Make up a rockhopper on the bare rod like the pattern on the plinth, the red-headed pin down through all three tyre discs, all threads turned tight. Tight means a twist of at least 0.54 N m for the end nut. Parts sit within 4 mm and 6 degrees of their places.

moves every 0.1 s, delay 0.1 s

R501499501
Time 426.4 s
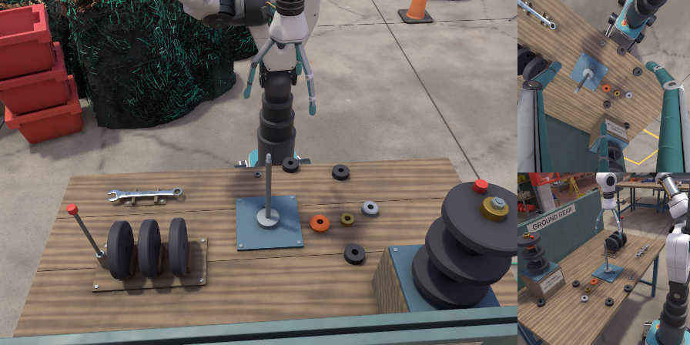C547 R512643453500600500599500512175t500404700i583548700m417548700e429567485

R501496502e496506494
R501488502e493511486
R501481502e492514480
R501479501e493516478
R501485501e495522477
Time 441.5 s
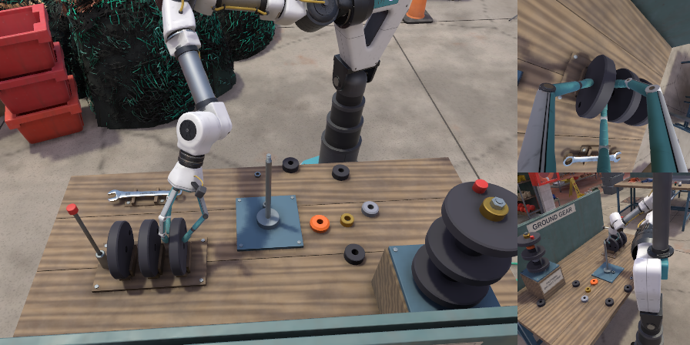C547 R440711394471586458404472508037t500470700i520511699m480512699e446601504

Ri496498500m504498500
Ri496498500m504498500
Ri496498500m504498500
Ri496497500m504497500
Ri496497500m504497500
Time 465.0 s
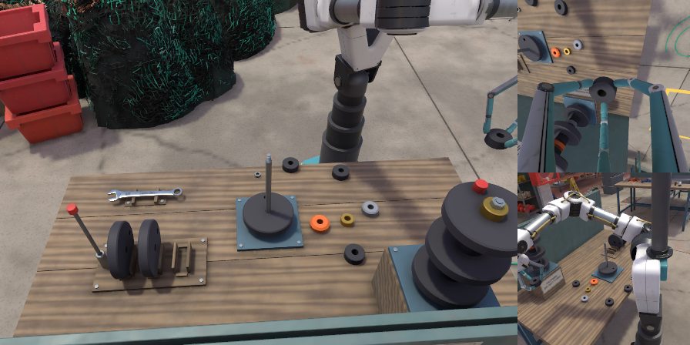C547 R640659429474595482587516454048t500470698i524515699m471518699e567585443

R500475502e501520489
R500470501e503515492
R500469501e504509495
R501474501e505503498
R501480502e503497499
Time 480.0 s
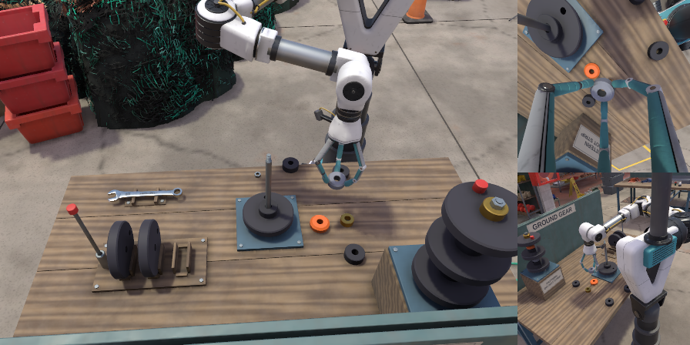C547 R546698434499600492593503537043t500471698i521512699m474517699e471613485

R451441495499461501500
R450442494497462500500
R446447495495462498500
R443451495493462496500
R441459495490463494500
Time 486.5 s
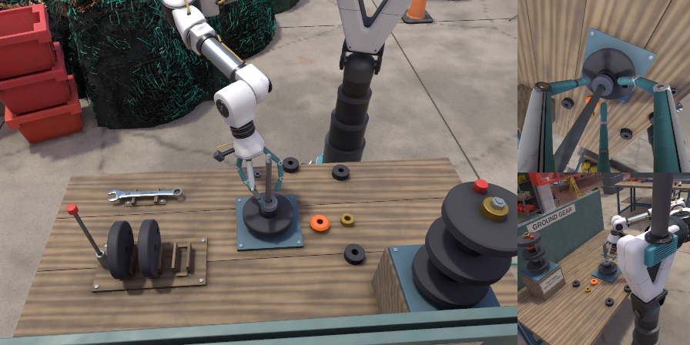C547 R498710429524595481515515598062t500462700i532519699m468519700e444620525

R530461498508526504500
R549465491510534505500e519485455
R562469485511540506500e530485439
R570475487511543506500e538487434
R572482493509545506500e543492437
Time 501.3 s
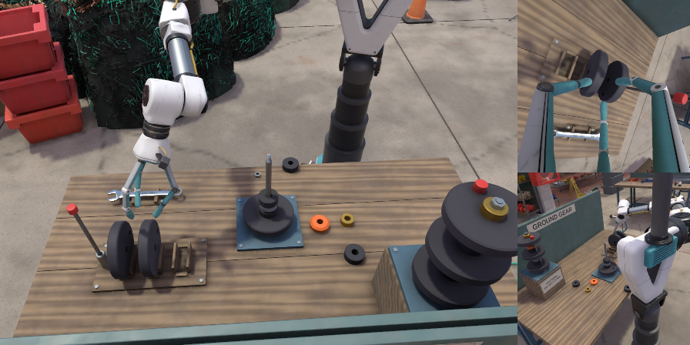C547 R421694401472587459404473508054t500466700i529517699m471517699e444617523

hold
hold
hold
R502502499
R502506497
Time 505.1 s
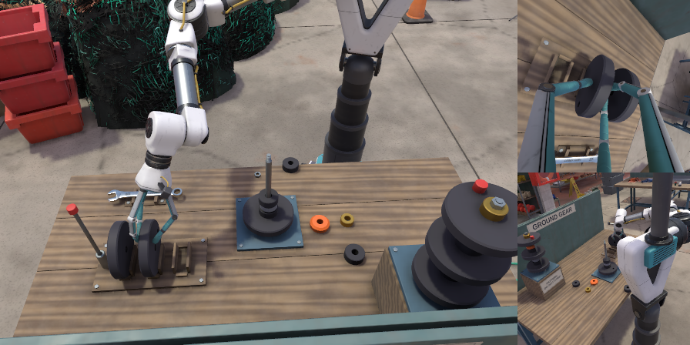C547 R421710393472586458404472508021t500468700i508506700m492506700e449624513

Rt500507499i493495497m507495497
Rt500520495i479486489m521486489
Rt500532489i466479478m534479478
Rt500536487i462477475m538477475
Ri462476475m538476475
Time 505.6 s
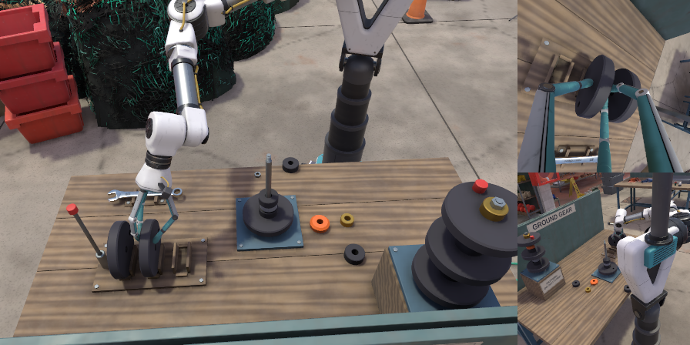C547 R421711393472586458404473508014t500471698i503505699m496505699e449624513

Ri463476476
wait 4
R501496501
R501495501
hold
hold
R502493501
R502489501
R502480501
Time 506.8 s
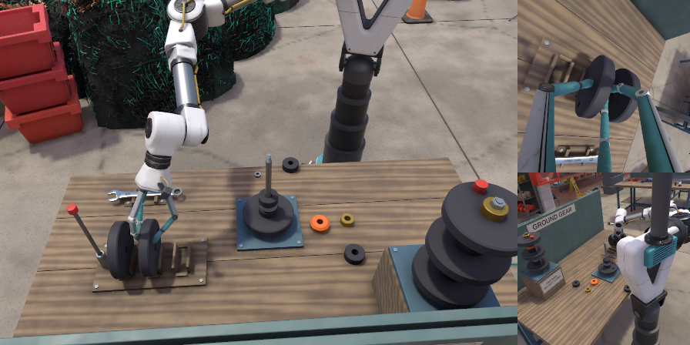C547 R421710393472586458404473508014t500471698i503505699m496505699e449624513

R504470503500500499500
R509458506500500495500
R516451510500500489500e491478512
R527448515501500481500e491476515
R536448521501499473500e490477518
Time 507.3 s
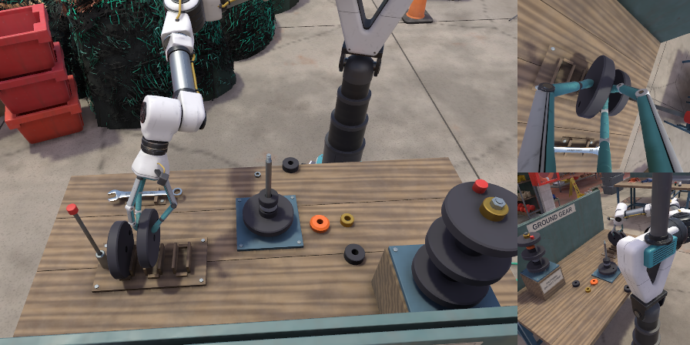C547 R424696395479588458402480508014t500471698i503505699m496505699e446616518

R545448526502499466500
R550448529502499461500
R552447529502499458500
R551445528502499457500
R550446528502499456500
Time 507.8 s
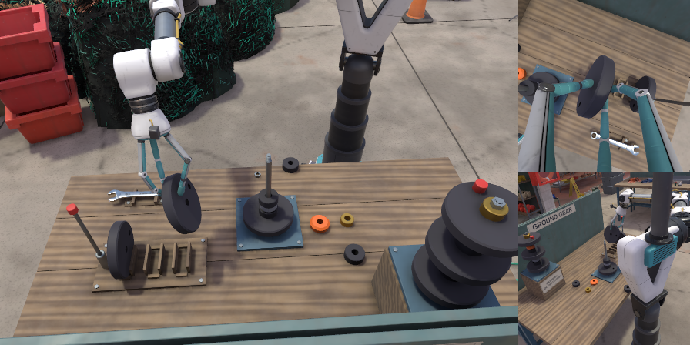C547 R446675406526588460405531507014t500472698i504505699m496505699e442610528

R550450528502499456500
R550463528502499456500
R552478528502499457500e496516516
R553499529502499458500e497524517
R552515528502499460500e498529514
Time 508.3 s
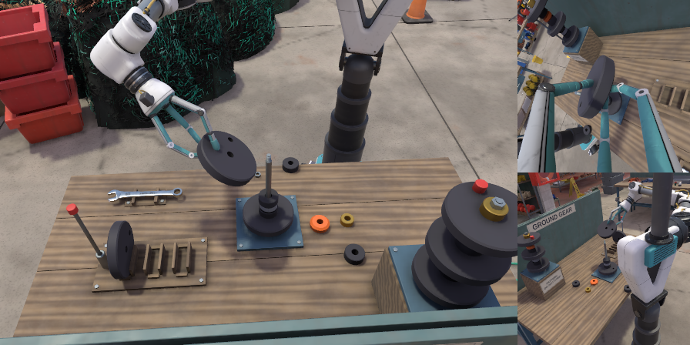C547 R471657418573557463441581508014t500472698i504505699m497505699e439614536

R545527525502499466500e501536512
R537531520502500472500e504541508
R526526514501500481500e505536504
R517518509501500488500e505526501
R509509505500500494500
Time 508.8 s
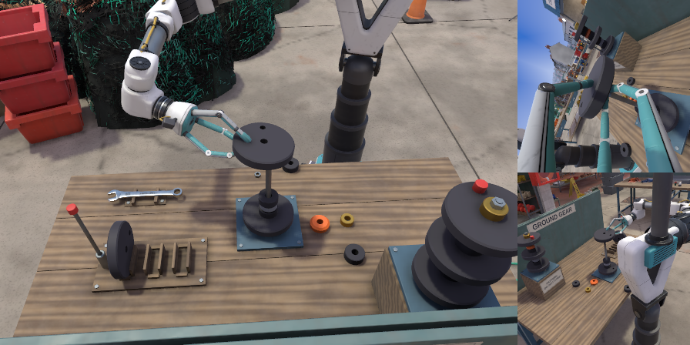C547 R488666427591523464479597509014t500472698i504505699m497505698e440628541

hold
hold
hold
R502498501500500499500
hold
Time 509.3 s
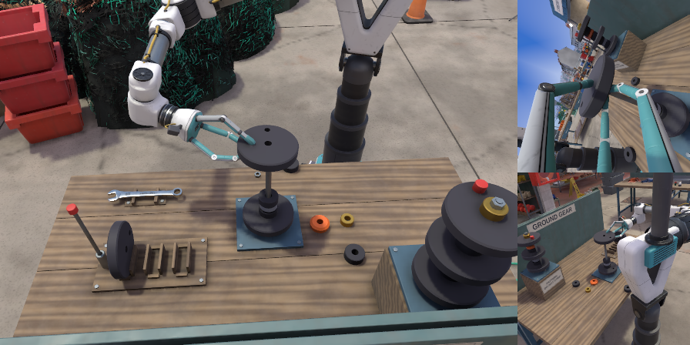C547 R489668427591520464482598509014t500472698i504505699m497505698e440629541

R502498501500500498500
R502498500501499498500
R502500500502498497500e504511491
R503502499503497496500
R503506499502498495500
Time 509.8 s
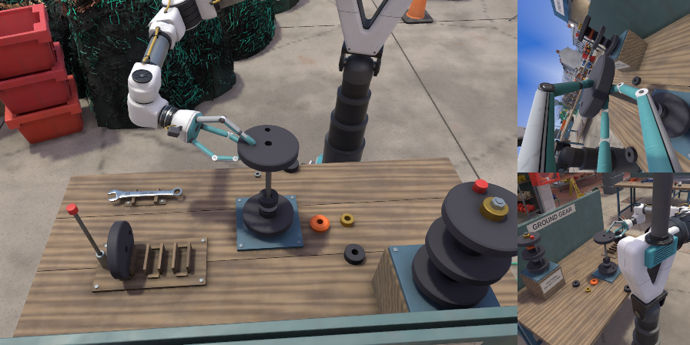C547 R489668427592519465484598510014t500472698i504505699m497505698e441630539

R503509499502498496500e507515489
R502513501501499497500e507518493
R502518501e509523494
R502526501e511527495
R502536501e514532493
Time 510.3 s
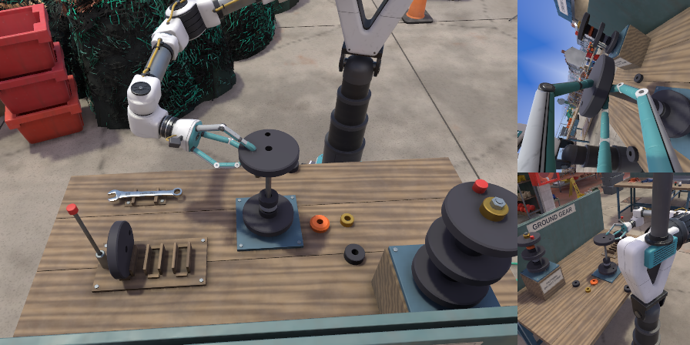C547 R490673427594515468488598513014t500472698i504504699m497505698e443637536

R502547501e517534489
R502554501
R502556501
R502555502
R502548502m536476477
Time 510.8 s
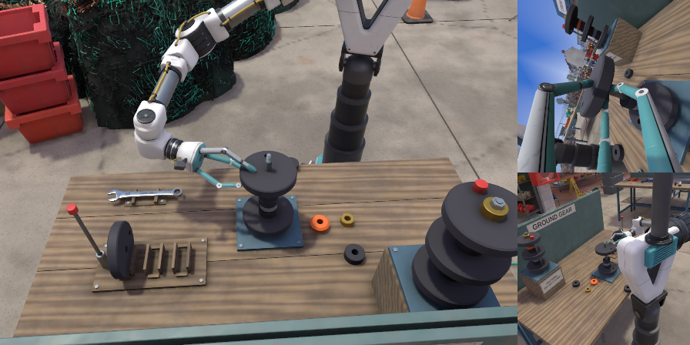C547 R490696427594515468489599513014t500472698i504504699m498505698e452652530

R502537501
R502525501
R502514501
R502506501
hold
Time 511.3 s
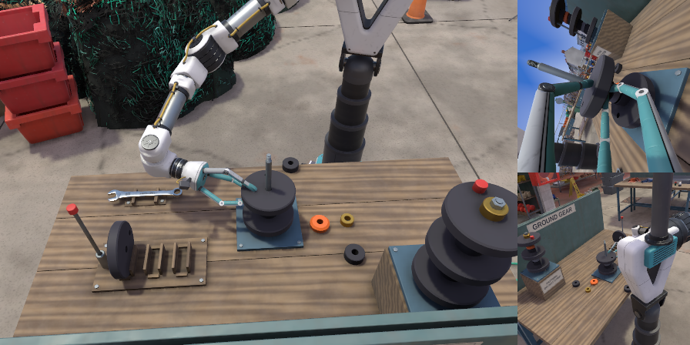C547 R490710427594515468489599513014t500472698i504504699m498505698e456657525

hold
hold
R502499501500500501500t500517495i480487490m519487490
Rt500501500i500500501m500500501
Rt500499500i501501500m499501500
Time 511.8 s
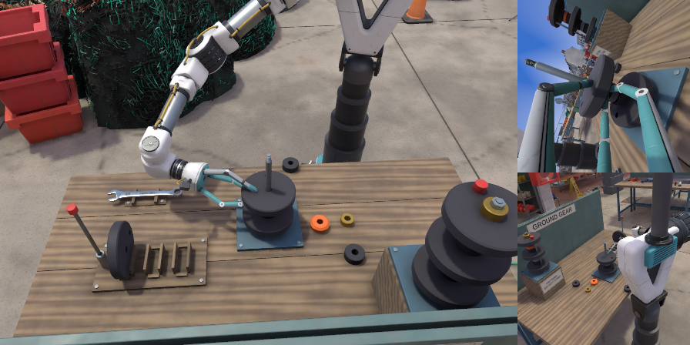C547 R490711427594516468488598512015t500470698i505504699m497505699e456657525

Rt500499500i501501500m499501500
Rt500499500i501500499m499500499
Rt500499500i501501500m498501500
Rt500491500i510505500m488505500
Rt500483500i520511500m478510500
Ri521511500m477510501
Rt500495501
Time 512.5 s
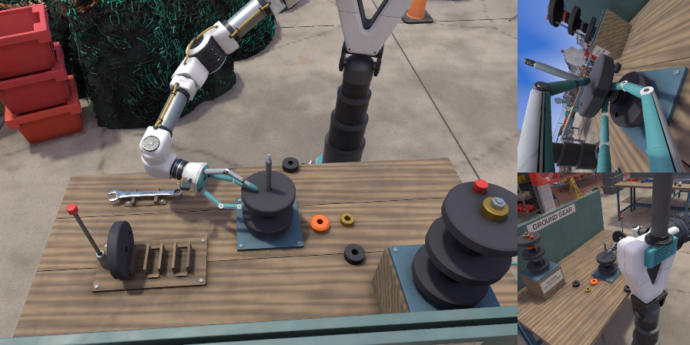C547 R490711427594515468488598512048t500456699i520513700m480513699e457657525

Rt500503501i507503500
Rt500505501m498501500
Rt500505500i501500500
Rt500504500
Rt500504500
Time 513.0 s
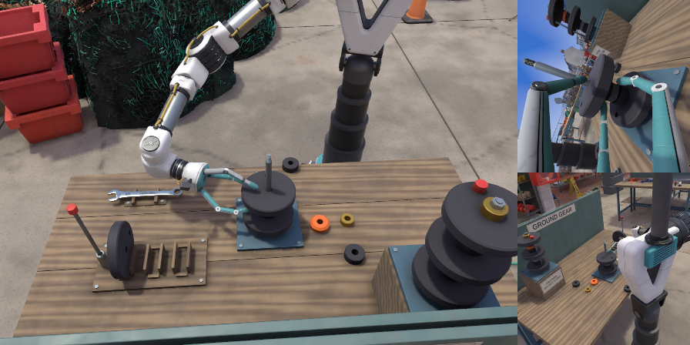C547 R490711427594515468488598512063t500457700i531518700m470518700e457657525

Rt500504500
Rt500505500
hold
hold
R501498501
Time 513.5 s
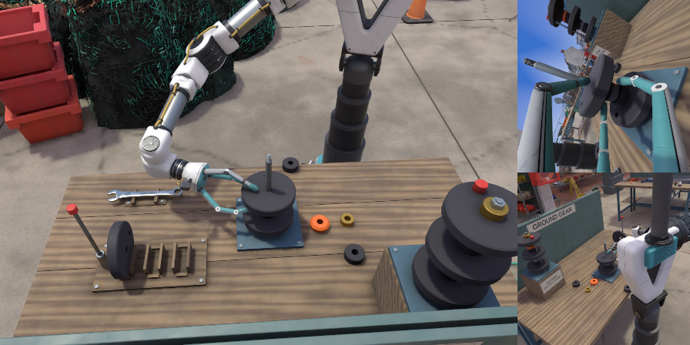C547 R490711427594515468488598512058t500464700i531518700m470518700e457657525

hold
hold
R501497501
R501496501
R501495501
R501494501
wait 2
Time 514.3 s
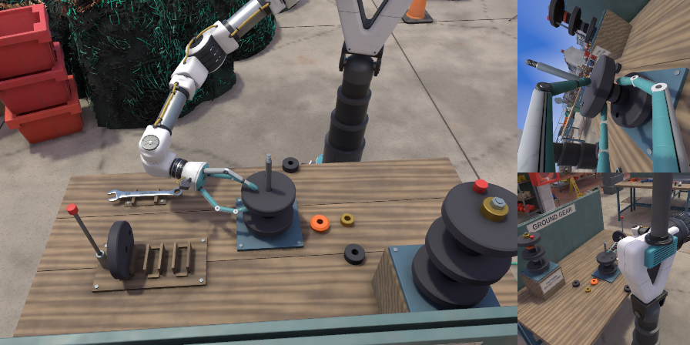C547 R490710427594516468488598512058t500464700i531518700m470518700e456657525

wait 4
R502499501
hold
hold
R500499502
R496498503
R491498505
R486497506
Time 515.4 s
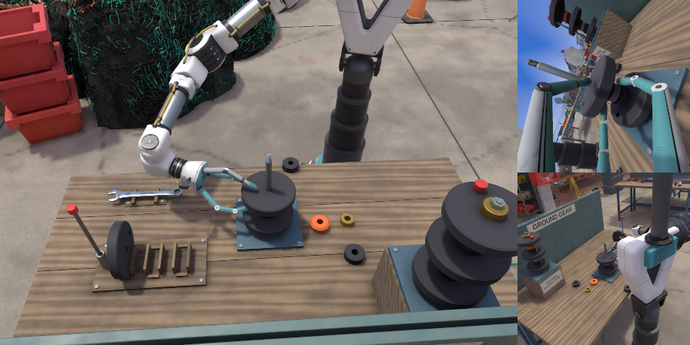C547 R489710427594515468488598512058t500464700i531518700m470518700e456657525

R481495508
R479491509
R479483509
R482473508
R488460506e485482511
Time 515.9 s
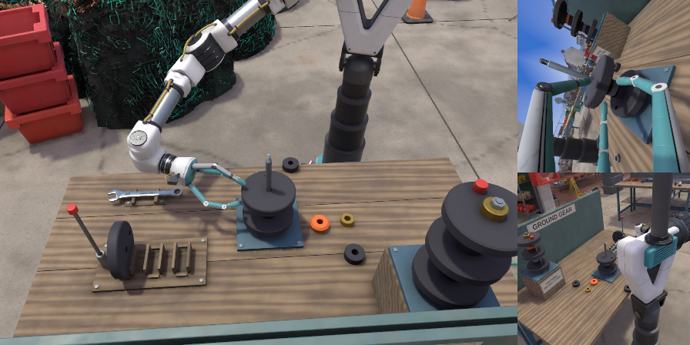C547 R480707430593516468488598513058t500464700i531518700m470518700e454654526

R493451504e483478516
R496444503
R498441502
R499439502
R500439502
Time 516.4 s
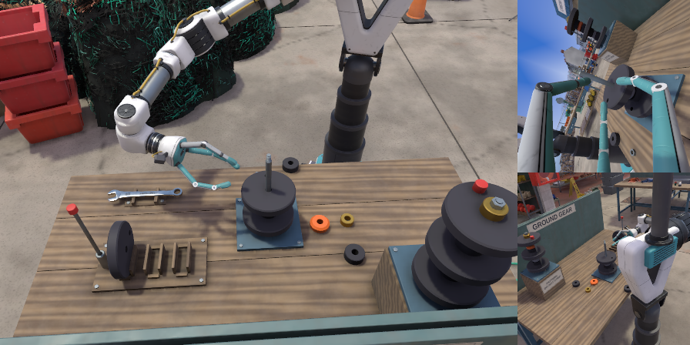C547 R476688432593516468488598512058t500464700i531518700m469518700e448646533

R500441502
R499443502
R500450502e493482506
R500458501e495485503
R501469501e496487500
